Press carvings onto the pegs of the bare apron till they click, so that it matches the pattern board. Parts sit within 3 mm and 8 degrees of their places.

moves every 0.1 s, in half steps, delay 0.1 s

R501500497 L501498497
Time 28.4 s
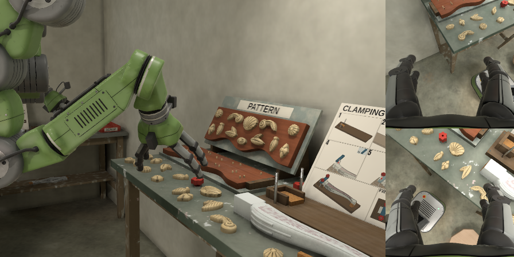C510 R489560460519583553594500467126t518426647i518574647m482574647r482426647e412548420 L392560602573568504503503400126t518574647i518426647m482426647r482574647e378522529

B504504500
B512513500
B522525500
L503508512 B530533500
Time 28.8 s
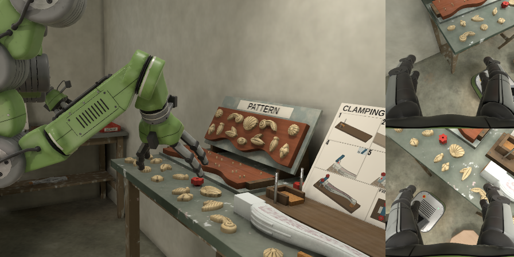C510 R490560463519582554594500467126t518426647i518574647m482574647r482426647e413548424 L393558605573568505503504400126t518574647i518426647m482426647r482574647e378522532

B533535500
B529531500
B521523500
B510510500
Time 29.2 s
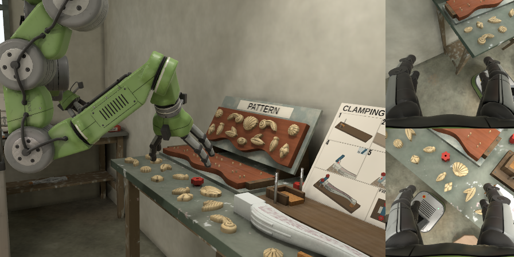C510 R496560487518583552594500467126t518426647i518574647m482574647r482426647e418548446 L398561630573568503503502400126t518574647i518426647m482426647r482574647e383522554

hold
hold
R499498494
hold
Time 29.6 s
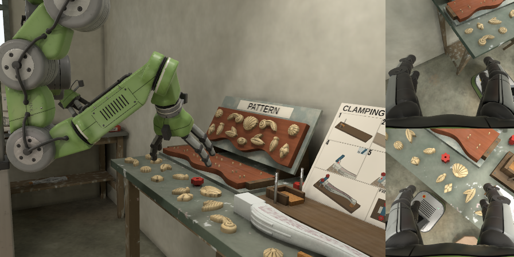C510 R495560483519582554594500467126t518426647i518574647m482574647r482426647e418547447 L398559626573568505503504400126t518574647i518426647m482426647r482574647e384522554

hold
hold
hold
hold
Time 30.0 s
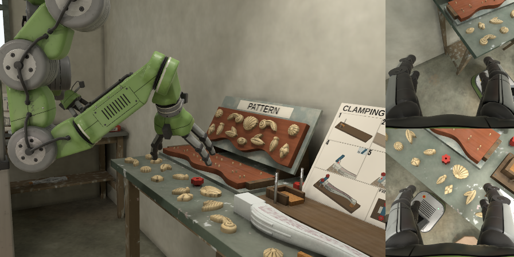C510 R495560486519583553594500467126t518426647i518574647m482574647r482426647e418548446 L398560628573568504503503400126t518574647i518426647m482426647r482574647e383522555

hold
Rt500505500i500495500m500495500r500505500 L505500520505504509500t500495500i500505500m500505500r500495500
Rt500510500i500490500m500490500r500510500 L516504546509510520500t500489500i500511500m500511500r500489500
Rt500511500i500489500m500489500r500511500 L545510553518518531500t500488500i500512500m500512500r500488500
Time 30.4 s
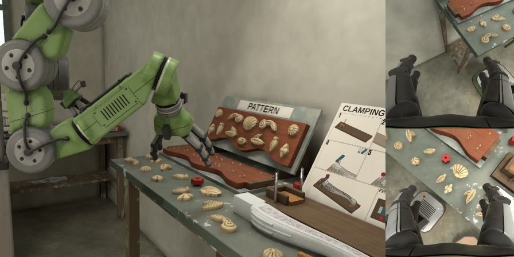C510 R495560485519583553594500467126t518429647i518571647m482571647r482429647e418548446 L399560631570571504500505400126t518571647i518429647m482429647r482571647e383523556

Rt500510500i500489500m500489500r500511500 L571514542528526539500t500490500i500511500m500511500r500489500
Rt500507500i500489500m500489500r500511500 L588514509531534545500t500493500i500511500m500511500r500489500
Rt500506500i500489500m500489500r500511500 L596508474531540545500t500495500i500511500m500511500r500489500
Rt500505500i500489500m500489500r500511500 L592506451526544545500t500495500i500511500m500511500r500489500
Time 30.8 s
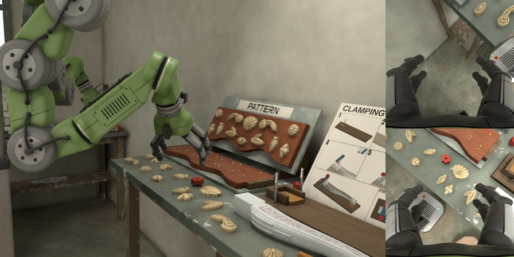C510 R495560486519583553594500467099t518442647i518556647m482556647r482444647e418548446 L414564637547588506474520405098t518558647i518444647m482444647r482556647e389527559

Rt500506500i500489500m500489500r500511500 L582506445520544542500t500494500i500511500m500511500r500489500
Rt500507500i500489500m500489500r500511500 L579508445512546540500t500493500i500511500m500511500r500489500
Rt500508500i500489500m500489500r500511500 L579512445507548535500t500492500i500511500m500511500r500489500e531506489
Rt500509500i500489500m500489500r500511500 L580516442501550530500t500491500i500512500m500512500r500488500e529504494
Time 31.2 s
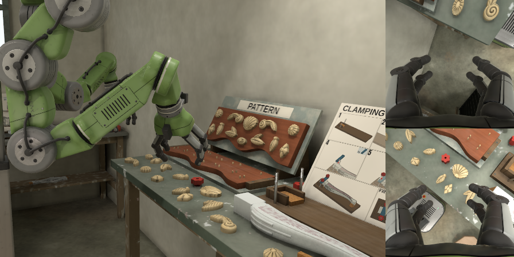C510 R495560485519583553594500467075t518451647i518542647m482542647r482458647e418548446 L434567623517598507434516427075t518549647i518458647m482458647r482542647e399531551

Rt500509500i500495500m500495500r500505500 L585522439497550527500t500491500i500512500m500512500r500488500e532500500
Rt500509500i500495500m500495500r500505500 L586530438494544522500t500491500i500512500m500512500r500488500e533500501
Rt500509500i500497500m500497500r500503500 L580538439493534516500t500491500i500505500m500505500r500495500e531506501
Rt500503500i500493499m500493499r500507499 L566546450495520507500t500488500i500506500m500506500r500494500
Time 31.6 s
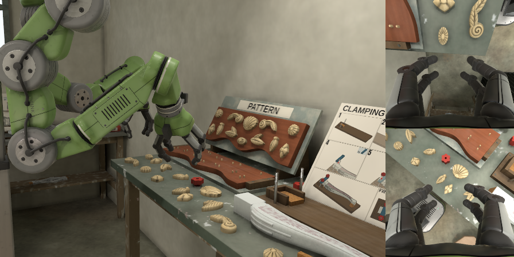C510 R495560485519583553594500467059t518460647i518536647m482536647r482464647e418548446 L449572611501600502413502450053t518539647i518470647m482470647r482530647e404531550

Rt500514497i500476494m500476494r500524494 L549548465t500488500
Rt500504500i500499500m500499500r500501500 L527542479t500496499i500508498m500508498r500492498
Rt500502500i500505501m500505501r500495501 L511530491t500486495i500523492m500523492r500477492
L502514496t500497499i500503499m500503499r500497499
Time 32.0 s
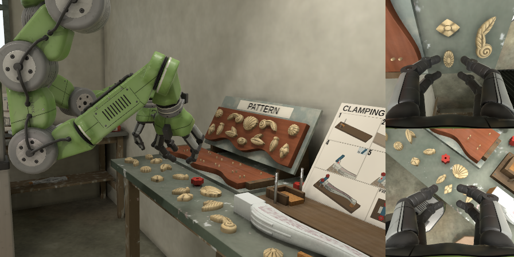C510 R495560485518583553594500467038t518470646i518524645m482524645r482476645e418548446 L459582605499600500411499455036t518528646i518477646m482477646r482523646e408534550

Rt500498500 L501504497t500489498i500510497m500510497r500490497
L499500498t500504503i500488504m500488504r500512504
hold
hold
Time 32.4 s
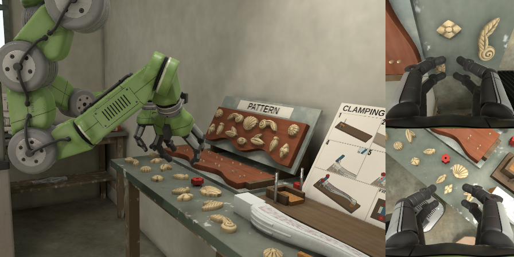C510 R495560485518583553594500467049t518467647i518532647m482532647r482468647e418548446 L459583605500600500411500455028t518523646i518480646m482480646r482520646e408535549

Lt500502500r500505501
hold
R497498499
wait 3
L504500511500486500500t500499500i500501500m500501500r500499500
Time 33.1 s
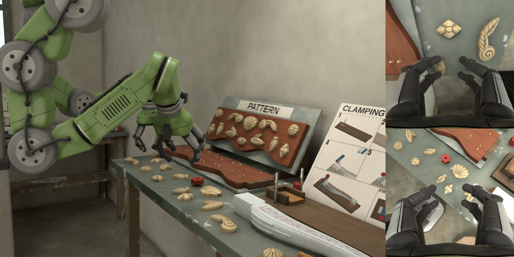C510 R495560485518583553594500467049t518467647i518532647m482532647r482468647e418548446 L459583605500600500411500455034t518525646i518475647m482475647r482525647e408535549

L511500526500470500500t500492498i500512497m500512497r500488497
R499500498 L512502528500472500500t500498500i500502500m500502500r500498500
L509502523500480500500t500495499i500507498m500507498r500493498
L504498511t500487496i500519493m500519493r500481493
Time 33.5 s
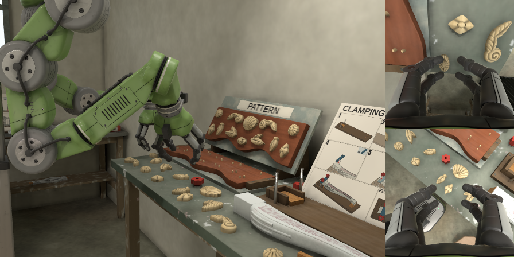C510 R495560485519583553594500467049t518467647i518532647m482532647r482468647e418548446 L461584609499600500419499442022t518520645i518482645m482482645r482519645e410534553

L499496503501496497500t500500501i500498501m500498501r500502501
hold
hold
hold
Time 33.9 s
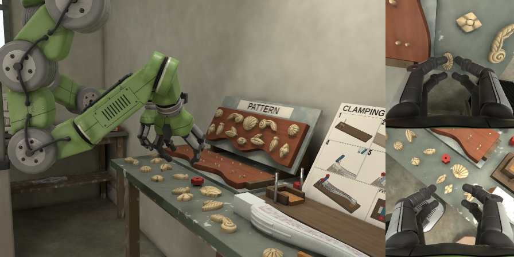C510 R495560485518583553594500467049t518467647i518532647m482532647r482468647e418548446 L462584611500600500422500437017t518518646i518485645m482485645r482516645e411534554

L497502495t500507500i500492500m500492500r500508500
L494504494t500512500i500487500m500487500r500512500
L491504493t500513500i500487500m500487500r500513500
L491504493
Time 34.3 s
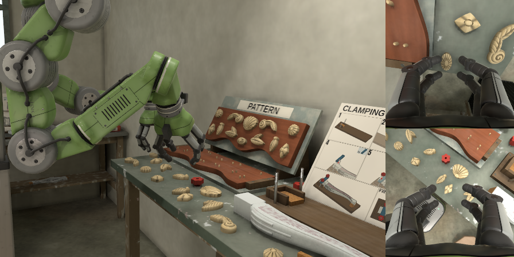C510 R495560485518583553594500467049t518467647i518532647m482532647r482468647e418548446 L461584610500600500422500437036t518526647i518474646m482474646r482526646e410534553

L491504493
L493506495
L495508496
L498510497501500502500
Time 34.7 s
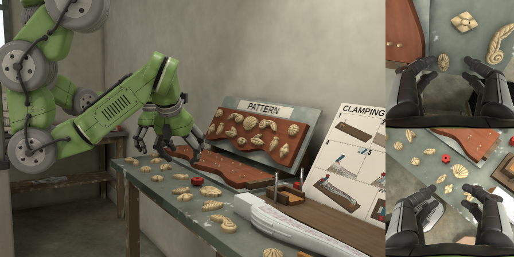C510 R495560485518583553594500467049t518467647i518532647m482532647r482468647e418548446 L460586609500600500422500438053t518535647i518466646m482466646r482534646e409535552

L499510498
L499510498
L499508498
L497508499
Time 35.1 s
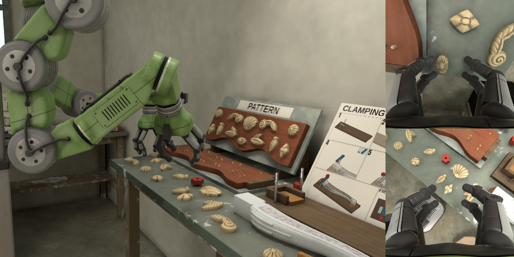C510 R495560485518583553594500467049t518467647i518532647m482532647r482468647e418548446 L460588609500600500422500437053t518535647i518466646m482466646r482535646e409536552

L497510499
L500510500
L502510499i500498500
L502510499
